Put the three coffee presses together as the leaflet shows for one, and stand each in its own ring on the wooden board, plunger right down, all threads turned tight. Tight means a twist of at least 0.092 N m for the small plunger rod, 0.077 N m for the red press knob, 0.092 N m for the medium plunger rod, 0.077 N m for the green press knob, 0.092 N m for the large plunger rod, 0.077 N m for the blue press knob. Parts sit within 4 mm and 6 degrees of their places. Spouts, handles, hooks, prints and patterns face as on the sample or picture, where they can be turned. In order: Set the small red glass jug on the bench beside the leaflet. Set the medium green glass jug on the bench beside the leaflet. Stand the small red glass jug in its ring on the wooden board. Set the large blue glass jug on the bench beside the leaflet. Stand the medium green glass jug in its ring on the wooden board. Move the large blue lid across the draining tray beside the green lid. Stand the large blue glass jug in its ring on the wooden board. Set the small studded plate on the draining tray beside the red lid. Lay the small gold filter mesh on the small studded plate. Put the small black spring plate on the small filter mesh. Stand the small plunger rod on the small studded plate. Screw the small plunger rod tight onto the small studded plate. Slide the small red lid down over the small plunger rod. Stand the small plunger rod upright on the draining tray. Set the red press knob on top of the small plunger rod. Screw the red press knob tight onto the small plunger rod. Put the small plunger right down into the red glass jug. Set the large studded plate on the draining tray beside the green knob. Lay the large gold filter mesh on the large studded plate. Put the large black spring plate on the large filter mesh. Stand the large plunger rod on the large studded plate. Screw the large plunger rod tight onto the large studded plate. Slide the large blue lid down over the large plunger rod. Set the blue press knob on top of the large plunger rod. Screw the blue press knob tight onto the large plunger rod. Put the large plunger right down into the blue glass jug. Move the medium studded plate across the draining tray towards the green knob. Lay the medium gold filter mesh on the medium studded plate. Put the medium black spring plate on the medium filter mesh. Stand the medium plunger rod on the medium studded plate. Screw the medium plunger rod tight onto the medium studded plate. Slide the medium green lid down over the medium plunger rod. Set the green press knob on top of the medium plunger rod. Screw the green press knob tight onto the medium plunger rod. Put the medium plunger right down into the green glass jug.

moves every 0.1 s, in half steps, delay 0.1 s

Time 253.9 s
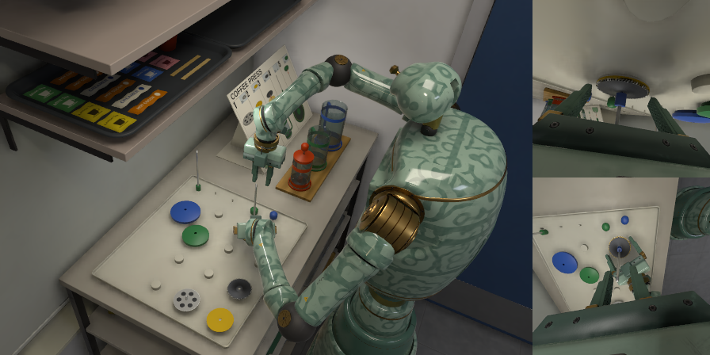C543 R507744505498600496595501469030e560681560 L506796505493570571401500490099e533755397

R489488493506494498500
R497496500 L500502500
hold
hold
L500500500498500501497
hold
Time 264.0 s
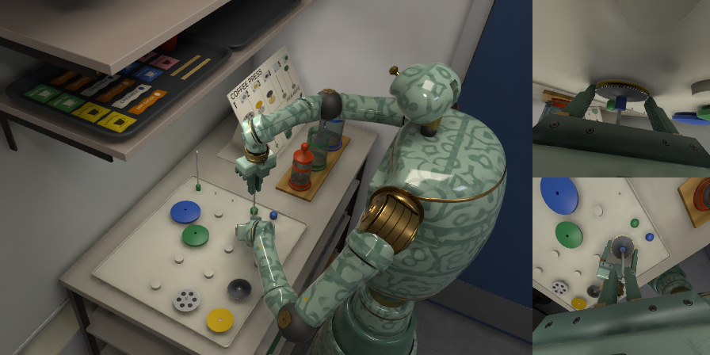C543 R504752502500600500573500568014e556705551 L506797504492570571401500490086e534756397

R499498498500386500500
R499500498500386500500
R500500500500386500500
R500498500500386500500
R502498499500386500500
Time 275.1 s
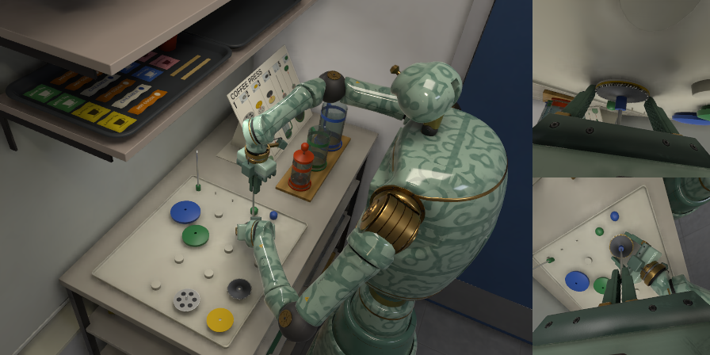C543 R504751502500600500567501426005e556689551 L506797504493570571401500490086e534756397

R502506499500614500500
R502506499500614500500
R502506499500614500500
R502506499500614500500
R502506499500614500500
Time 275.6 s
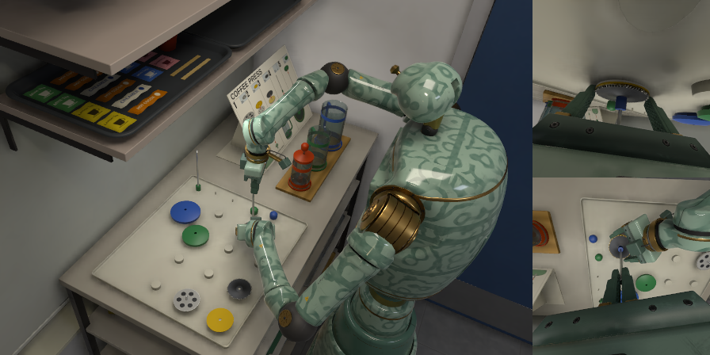C543 R504751502499600501469501405005e556680549 L506797504493571570401500490086e534756397

R500506497498614501500
R499506498498614501500e504484492
R500506500498606501500
R502504499500568500500
R502504499500526500500
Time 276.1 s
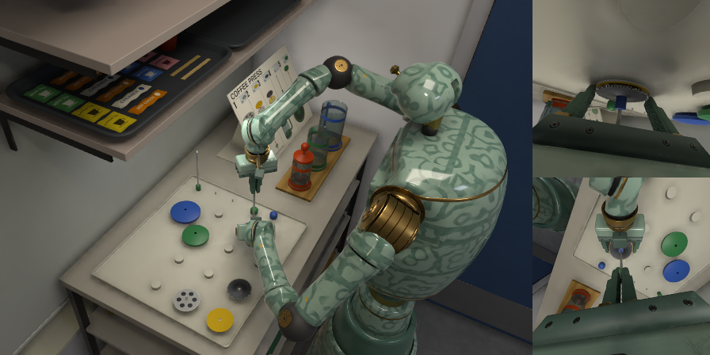C543 R504752502500600500403500477005e557674545 L506797504492571570401500490086e534756397

hold
hold
R502504499500498500510
R502504499500498500509
R500502500498492501500
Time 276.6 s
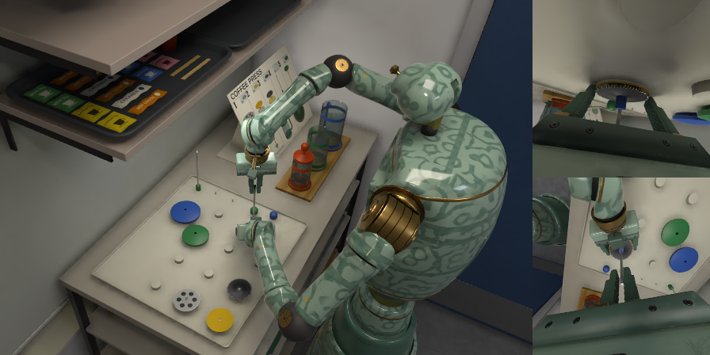C543 R504752502500600500401500489015e557673544 L506797504492571570401500490086e534756397

R500498500498452501500
R502498499500410500500
R500498497499390498500
R500500500499386498500
R498500501500386500500
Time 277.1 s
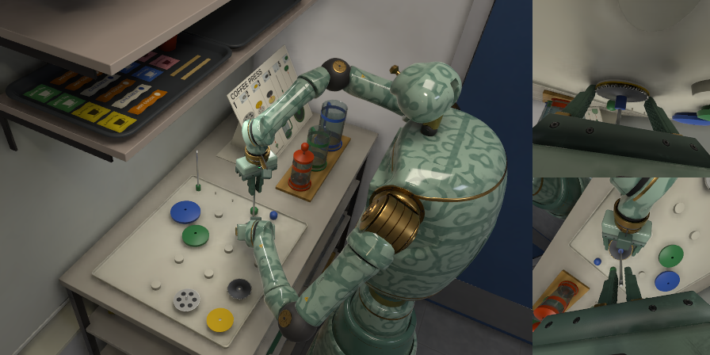C543 R504752502500600500420500440014e556678547 L506797504492571570401500490086e534756397

R500500500500386500500
R500498500500384500500
R502498499499386498500
R502500499500386497500
R500500500502386499500
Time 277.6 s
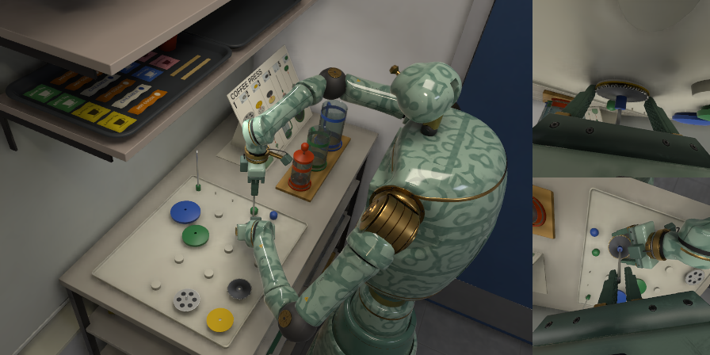C543 R504752502500600500513500401014e556688551 L506797504492571571401500490086e534756397

R500500500500386500500
R500498500500386500500
R500498500500384500500
R500500500500386500500
R502500499500386500500
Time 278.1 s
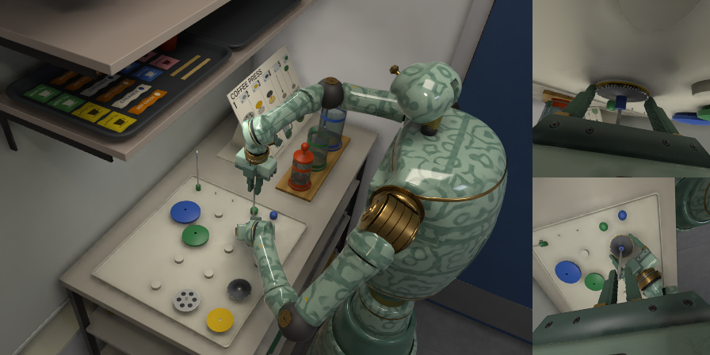C543 R504752502500600500592500461014e556696552 L506797504492571570401500490086e534756397

R502498499500386500500
R500498500502386499500
R500500500502386499500
R502500499500386500500
R502500499500386500500
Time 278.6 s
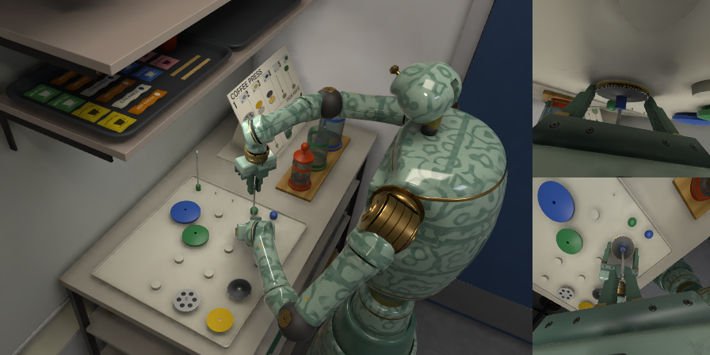C543 R504752502500600500580500560014e556704551 L506797504492571570401500490086e534756397

R500500500500386500500
R500500500502386499500
R500498500500386500500
R500498500500386500500
R500500500500386500500
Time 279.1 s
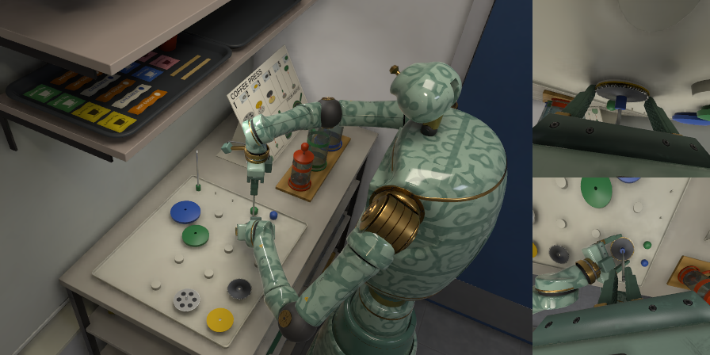C543 R504752502500600500489500599014e557711549 L506797504492570571401500490086e534756397

R500500500502386499500
R500500500502384499500e503516490
R502500499500392500500
R502498499500432500500
hold
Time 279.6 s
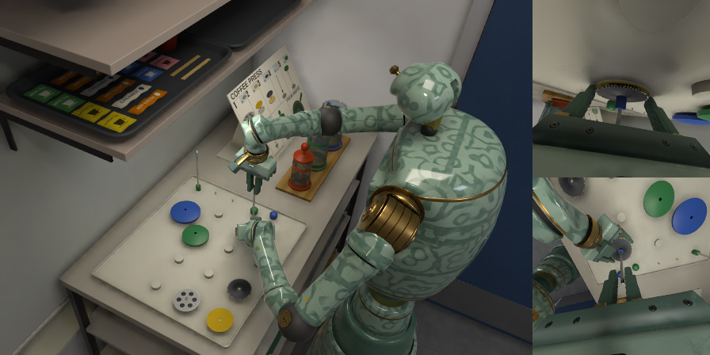C543 R504752502500600500409500542014e557717546 L506797504492570571401500490086e534756397

hold
R500500500500500500486
hold
hold
hold
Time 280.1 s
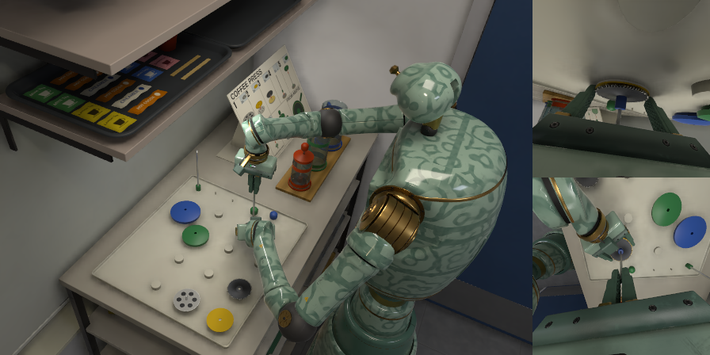C543 R504752502501600500405501531005e557717545 L506797504492571570401500490086e534756397

R500498500500508503500
R500498500500546503500
R500500500500588503500
R501500502501610502500
R503500500501614502500
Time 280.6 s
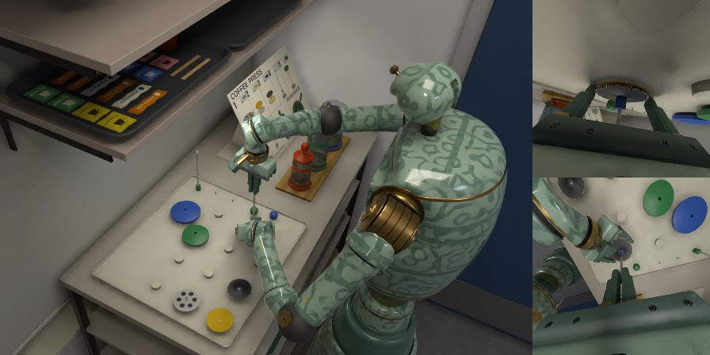C543 R504752502500600500420500560005e557715547 L506797504492570571401499490086e534756397

R503500500500614500500
R502500499498614501500
R502500499500614500500
R503500498499614498500
R503502498497614500500
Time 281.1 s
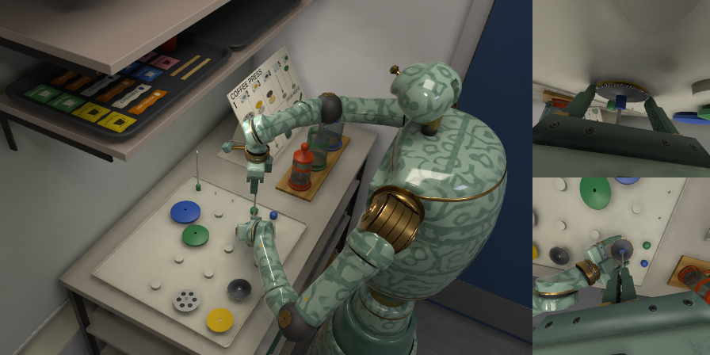C543 R504752503499600501511499599005e556707550 L506797505492570571401499490086e534756397

R502502496498614501500
R502502496498616501500e501482504
R500502497497614502500
R500504497497614502500
R500504497497614502500
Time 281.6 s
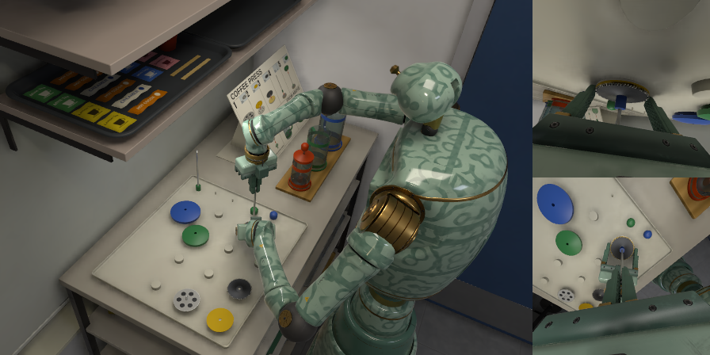C543 R504752502500600501592499540005e556699551 L506797504492570571401500490086e534756397

R500504497498616501500
R499504498500614503500
R499504498500614503500
R500506500501614502500
R500506500500614500500
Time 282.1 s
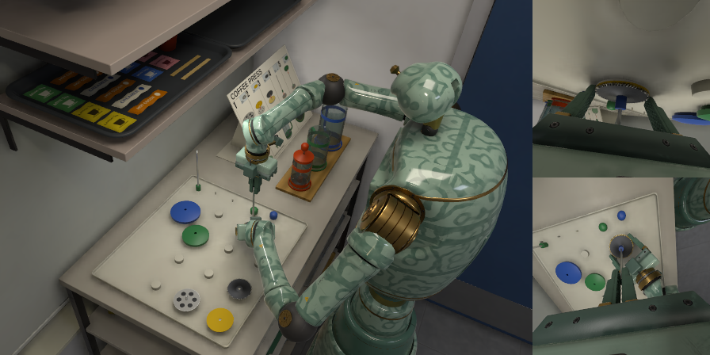C543 R504752502500600500581500441005e556691552 L506797504493570571401500489086e534756397

R500506500500614500500
R502506499500614500500
R502506499500616500500
R502506499500614500500e500468484
R500506497500614500500
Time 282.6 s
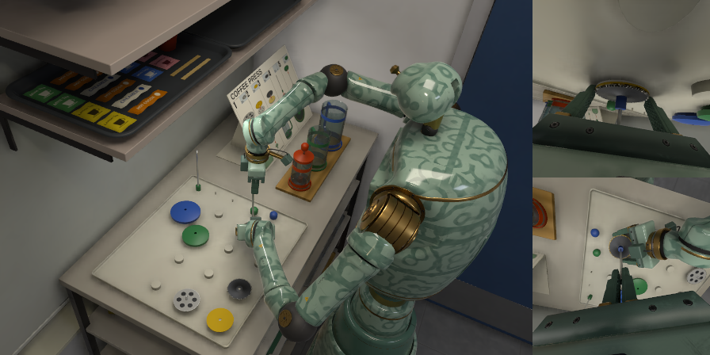C543 R504752502499600501490501401005e556683550 L506797504493571571401500490086e534756397

R500506497500614500500
R500506497498614501500e501482489
R502506499500614503500
R502506499500606503500
R502504499498568501500
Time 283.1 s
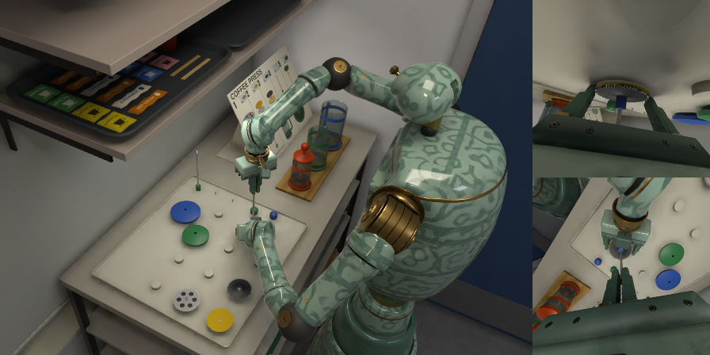C543 R504752502500600501409500459005e557675545 L506797504492571570401500490086e534756397

hold
R500504500500504500500
hold
hold
R500504500500498500526
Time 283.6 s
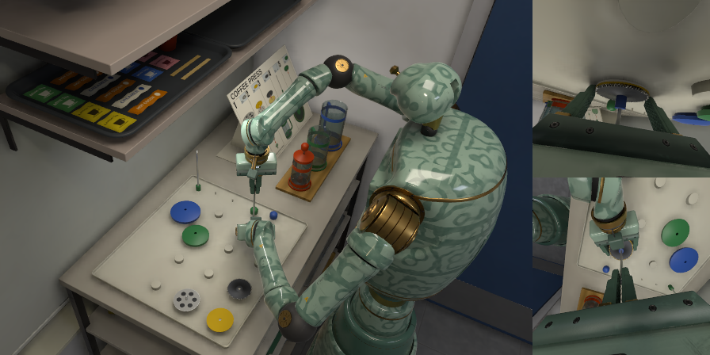C543 R504752502500600500401500489005e557673544 L506797504493571570401500490086e534756397

hold
hold
hold
R503496500
R503490500
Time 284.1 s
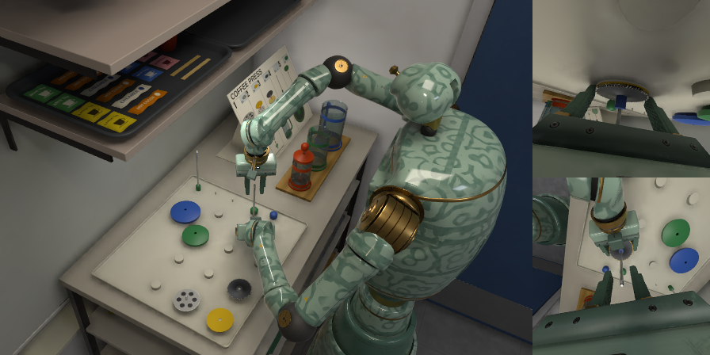C543 R504753502500600500401500488031e557673544 L506797505493571570401500490086e534756397

R502480499
R502464499498498501500
R504454502498492501540
R508454507497474505540
R513460510495454509540 L503498500500500500513
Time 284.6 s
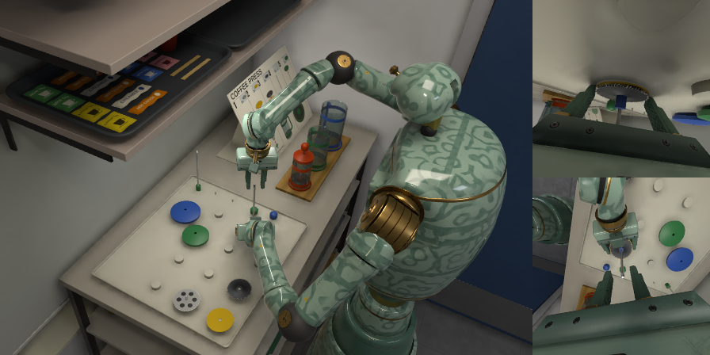C543 R504746502500600500401500486033e558670545 L506797504493571571401500490086e534756397

R518468514493434513540
R524474517491420517538 L502498499
R525478519492414519500 L501494494
R525480519495414522500 L500482487
R524480517499414524500 L498462481500498500500
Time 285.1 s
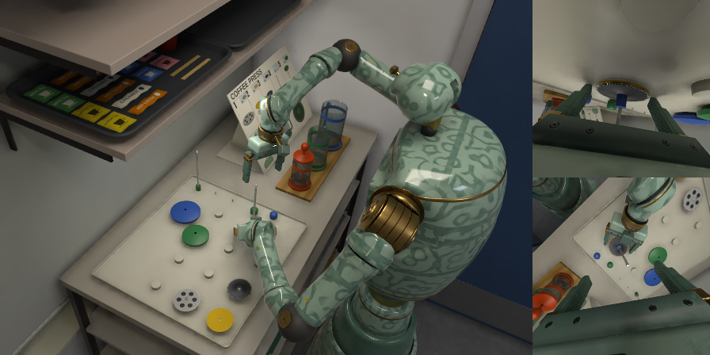C543 R509738506489599490428485433110e564669562 L506797504493571570401500490099e534756397

R526480517500416526500 L495440481500498500511
R526478517502416529500 L489418489499496498500
R525478519505416532500 L482404499499494498500
R525478519506418533500 L476396509497492500500
R525478519509420534500 L473392511497492500500e456466525
